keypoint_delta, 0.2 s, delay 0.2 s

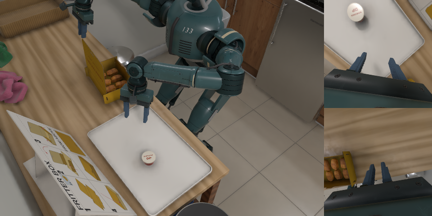R -357 797 1156, -19 98 -11, -61 -3 79, 18. L -85 849 705, -7 98 -21, -95 1 33, 64. Base. Camera 1777, 1 75 66, 100 -1 0

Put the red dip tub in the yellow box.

R500500500 L533507389510499470519500521 B500500500
